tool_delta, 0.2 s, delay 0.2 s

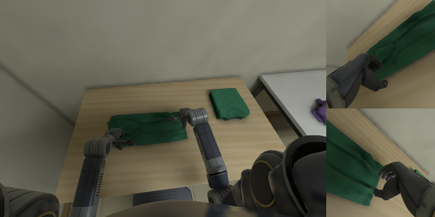R 112 666 348, 1 99 -10, -11 10 99, 42, tips 15 19 124, 21 76 125, 4 75 125, -13 75 122, -28 78 109. L -219 664 227, 1 100 -10, 11 -10 -99, 42, tips 15 -19 125, 21 -75 125, 4 -75 125, -13 -75 122, -28 -78 109. Base. Camera 1547, 0 83 55, 100 0 0

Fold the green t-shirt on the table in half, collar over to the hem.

R500500500500500500501t500499500m500500500r500500500l500500500 L500500501t500500500i500500500m500500499 B504494543
